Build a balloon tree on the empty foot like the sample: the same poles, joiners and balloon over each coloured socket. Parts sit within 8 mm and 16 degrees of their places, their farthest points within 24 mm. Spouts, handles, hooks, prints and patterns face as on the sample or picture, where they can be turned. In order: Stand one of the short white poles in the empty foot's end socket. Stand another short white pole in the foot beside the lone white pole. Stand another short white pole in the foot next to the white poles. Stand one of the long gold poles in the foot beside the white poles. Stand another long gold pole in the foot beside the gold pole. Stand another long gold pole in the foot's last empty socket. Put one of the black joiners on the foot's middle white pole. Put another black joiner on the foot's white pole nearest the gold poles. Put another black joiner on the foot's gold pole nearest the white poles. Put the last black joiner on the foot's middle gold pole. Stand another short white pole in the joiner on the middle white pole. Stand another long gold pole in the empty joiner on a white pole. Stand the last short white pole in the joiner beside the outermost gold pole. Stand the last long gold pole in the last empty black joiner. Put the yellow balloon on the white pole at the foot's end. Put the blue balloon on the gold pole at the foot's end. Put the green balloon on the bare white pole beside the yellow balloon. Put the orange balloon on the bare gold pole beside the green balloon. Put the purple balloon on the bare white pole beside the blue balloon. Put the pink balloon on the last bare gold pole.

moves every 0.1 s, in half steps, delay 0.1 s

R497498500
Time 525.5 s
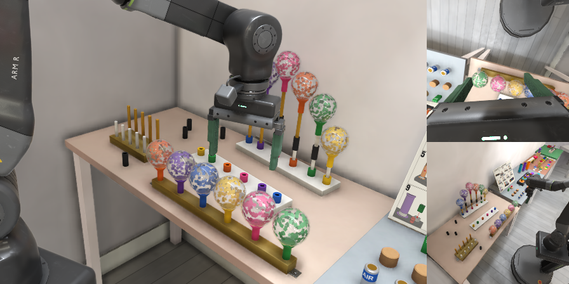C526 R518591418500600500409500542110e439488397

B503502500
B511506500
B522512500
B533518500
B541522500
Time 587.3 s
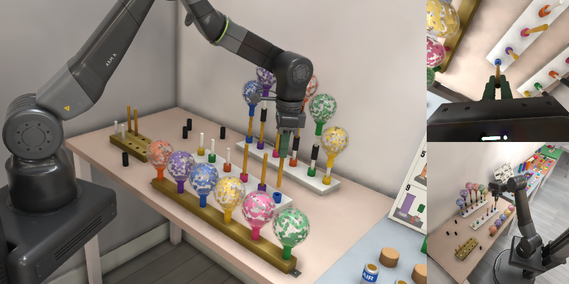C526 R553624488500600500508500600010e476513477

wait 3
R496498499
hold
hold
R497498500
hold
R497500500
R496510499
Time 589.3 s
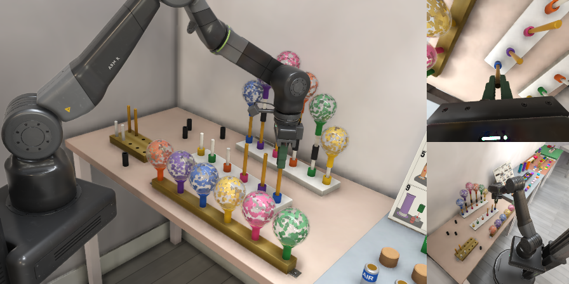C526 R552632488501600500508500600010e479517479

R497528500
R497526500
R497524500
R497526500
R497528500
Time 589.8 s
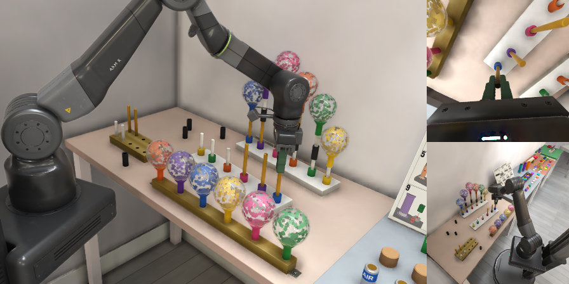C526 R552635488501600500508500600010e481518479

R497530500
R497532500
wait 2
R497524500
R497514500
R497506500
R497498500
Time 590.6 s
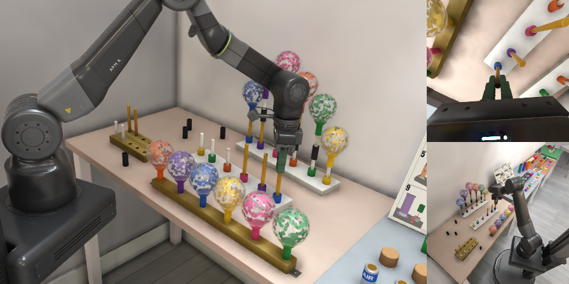C526 R552635488501600500508500600010e481518479

R497496500
hold
hold
hold
R497496500500500500520
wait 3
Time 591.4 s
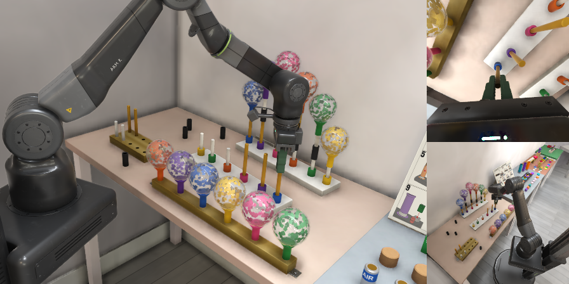C526 R552635489501600500508500600010e480518479

hold
hold
R499496499
R499482499
R496464502
R488448516
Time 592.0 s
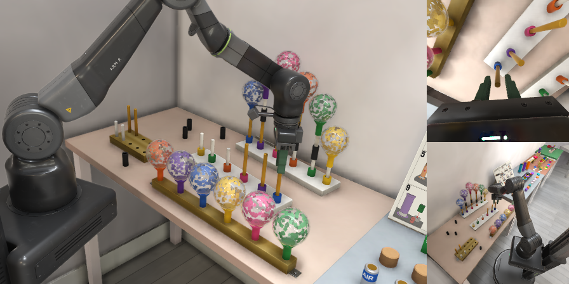C526 R552634489500600500508500600030e480517479

R476442535
R465458563
R454480587501500501503
R449494599
R449498599500500500505
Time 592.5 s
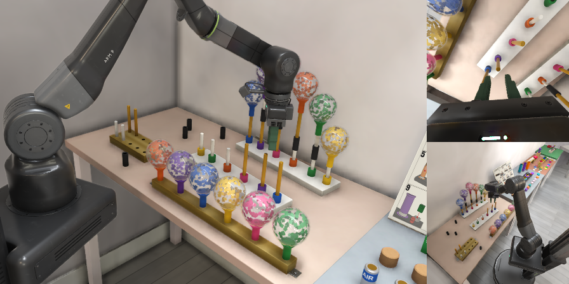C526 R545623502500600500508500600030e471511484

R449502599
R449506596501500501503
R449512596
R449516596500500500503
R449520596
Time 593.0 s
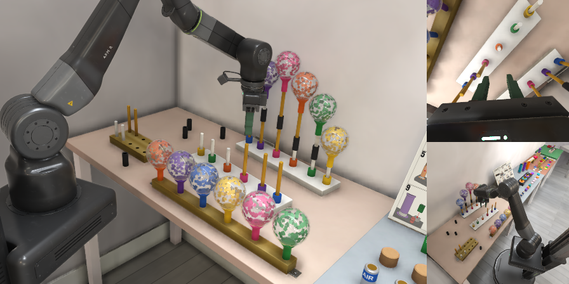C526 R531624529500600500508500600037e463512497

R449522596
R450522595
R448524593503500500505
R448524593
R448524593500500500503
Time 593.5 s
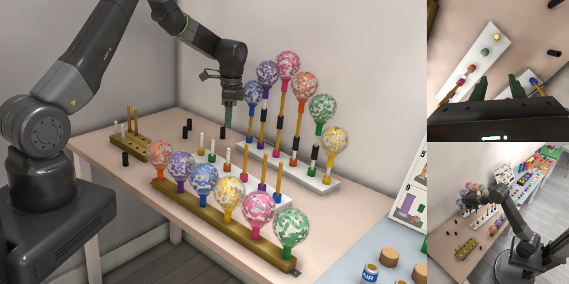C526 R518631556500600500508500600045e457517511

R449522596
R449524596
R448524593
R451524593
R450524595
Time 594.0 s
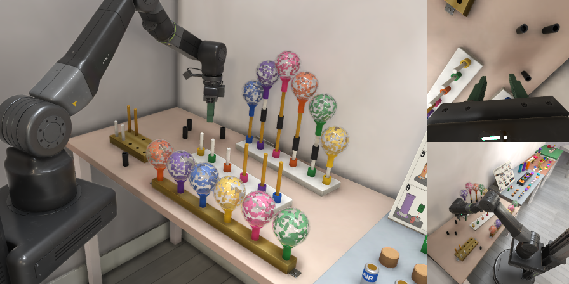C526 R504638583500600499508501600048e451528527

R450526595501500501503
R450526592
R451526590
R456524582
R465522566
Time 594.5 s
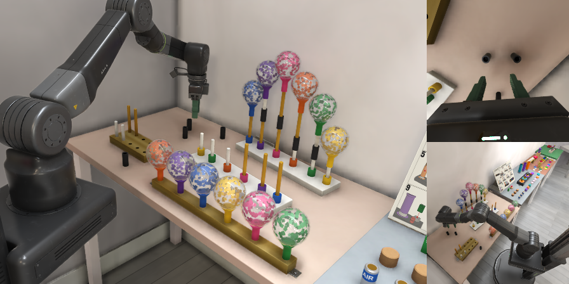C526 R490645609499600499508501600051e444544541

R478522542
R487520521
R496512507
hold
R500498497501500499500
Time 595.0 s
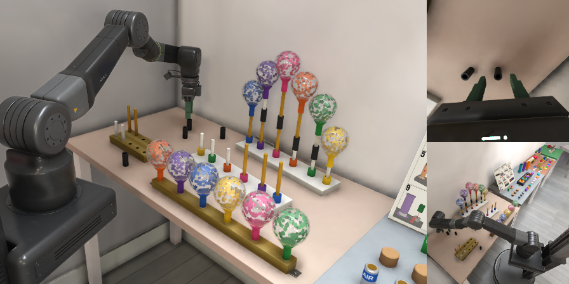C526 R484651620499600500508500600051e441555547

hold
R499498499
R499502499
R501510499
R503522497
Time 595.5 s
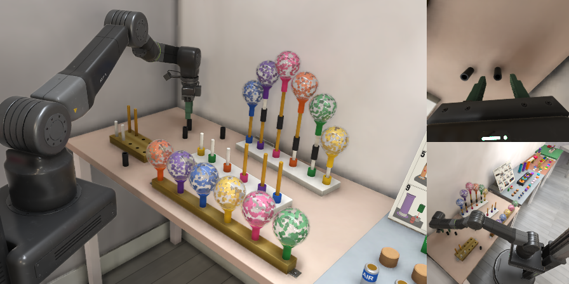C526 R484651620500600500508500600051e441555547

R503534497
R501542499
R500538497
R499526499
R499512499
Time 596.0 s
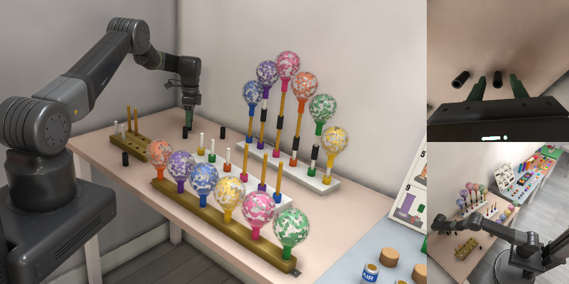C526 R485661620500600500508500600051e442561549

hold
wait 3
R501498499
R503498497
hold
hold
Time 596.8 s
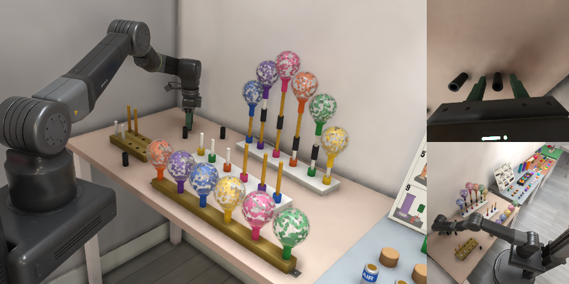C526 R485662620500600500508500600051e442562549

hold
R499498499500500500460
R499498499500500500460
R499498499500500500460
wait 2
R500498497500500500468
hold
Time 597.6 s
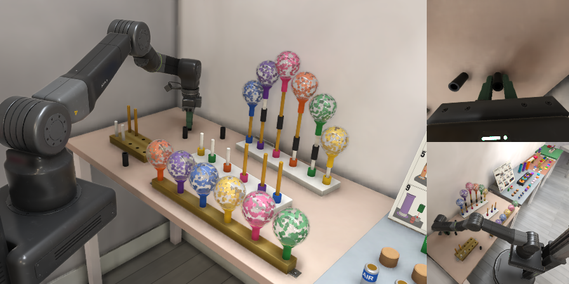C526 R485662620500600500508500600018e442562549

hold
R500490500
R500476500
R500460494
R502450486
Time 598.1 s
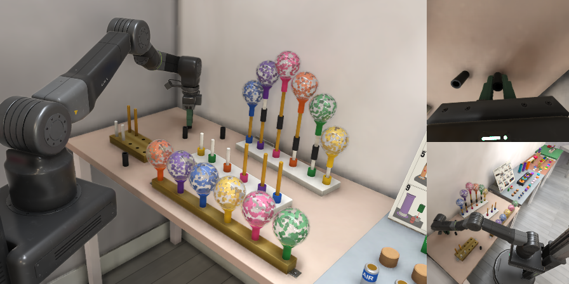C526 R485660620500600500508500600017e442561549

R509446466
R519454434
R526460411
R527462404
R526464402
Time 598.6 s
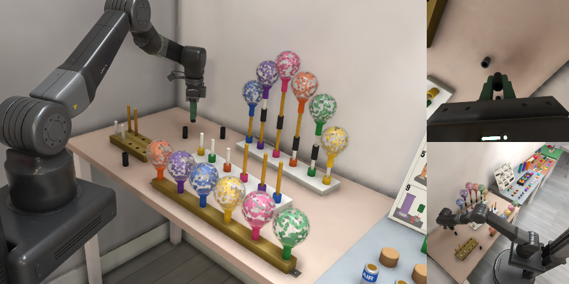C526 R490647605500600500508500600017e443543540

R525464404
R526464405
R527464404
R527466404
R526466405
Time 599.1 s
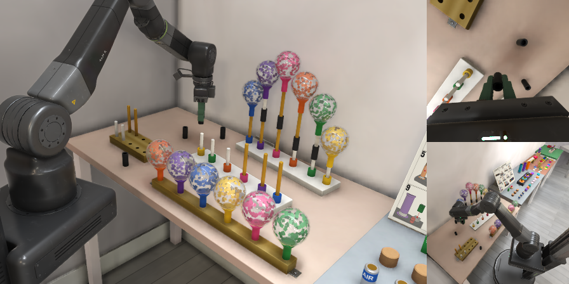C526 R497637578500600500508500600017e447524525

R526466405
R526466405
R526468408
R522472415
R516484434
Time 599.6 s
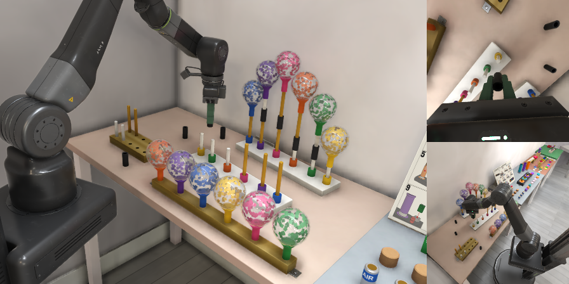C526 R505628553500600500508500600017e450511509

R509500460
R506506481
hold
hold
hold
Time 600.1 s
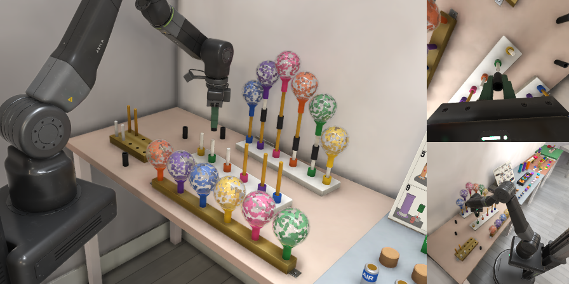C526 R508628545500600500508500600017e451508504

hold
hold
R496500499
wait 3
R497516500
R499534501
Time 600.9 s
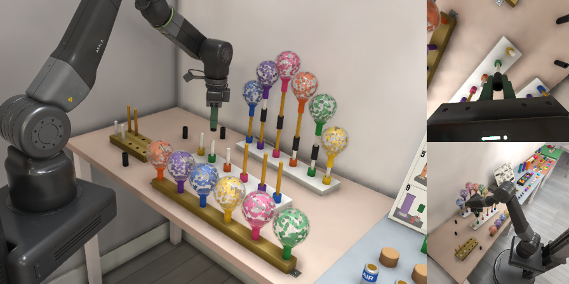C526 R507628545500600500508500600017e451508504

R499536501
R499530499
R497520497
R499514499
R499514499
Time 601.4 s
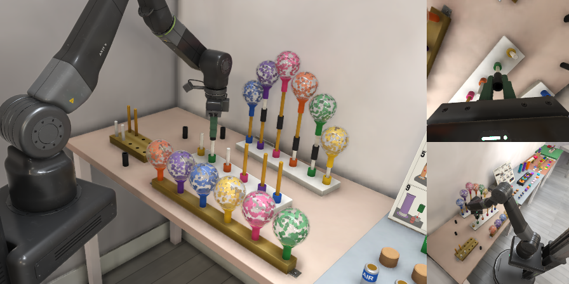C526 R507637545500600500508500600017e454512507

R499518499
R499522499
R499524499
R499522499
R499520499
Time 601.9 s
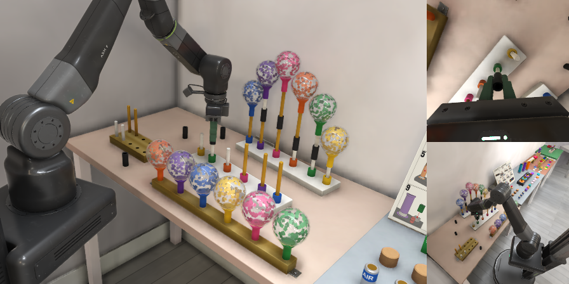C526 R507641545500600500508500600017e455514509

R499520499
R499522499
R499524499
R499528499
hold
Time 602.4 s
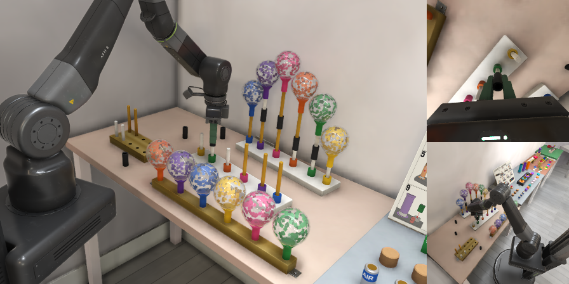C526 R507642545500600500508500600017e456515510

R499530499
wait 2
R499522499
R499514499
R499504499
R499498499
R499496499
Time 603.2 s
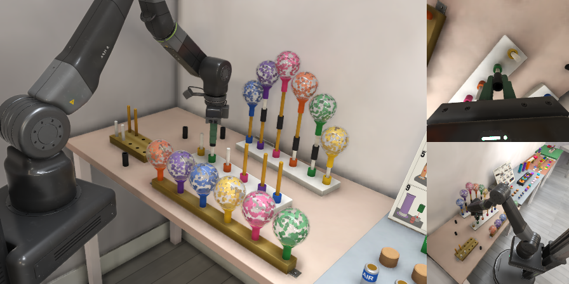C526 R507642545500600500508500600017e456515510

hold
hold
R499496499500500500520
hold
hold
hold
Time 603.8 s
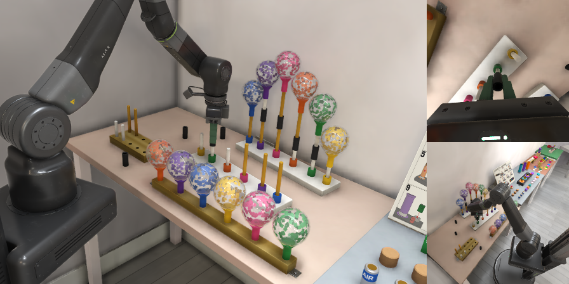C526 R507642545500600500508500600017e456515510

hold
hold
R499492499
R499476499
R495458503
R491444510
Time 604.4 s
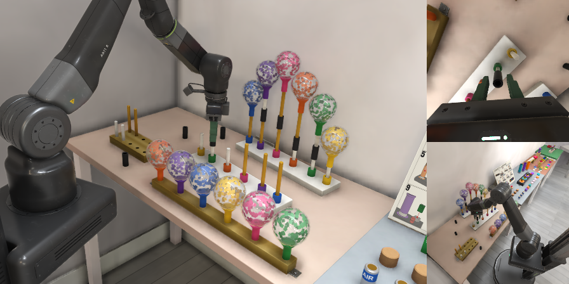C526 R507638545500600500508500600037e455514508

R479448529
R463468559500502500500
R455494580500502500507
R455516586
R459528584500500500513
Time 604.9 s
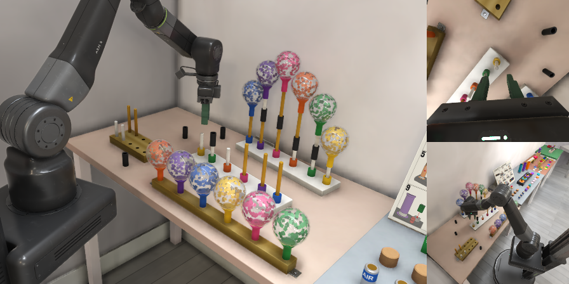C526 R499630560500600500509500600038e448511510

R462532584
R462534584
R463536583503498500500
R465538581
R465538581
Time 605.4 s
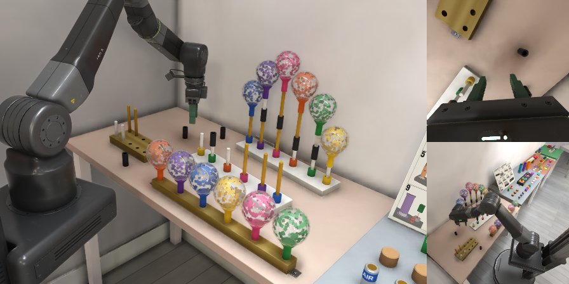C526 R489640583500600500508500600050e444522526

R469536574
R473530559
R481526542
R490522523
R495516509
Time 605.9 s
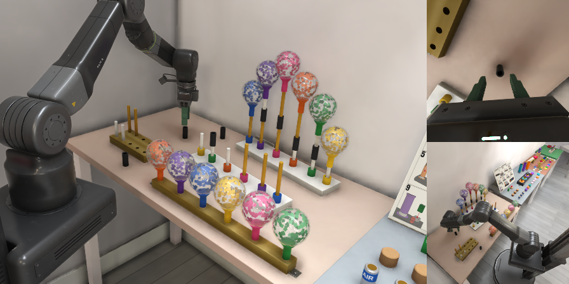C526 R482649599500600500508500600050e440535537

hold
R499500499
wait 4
R501498499
hold
hold
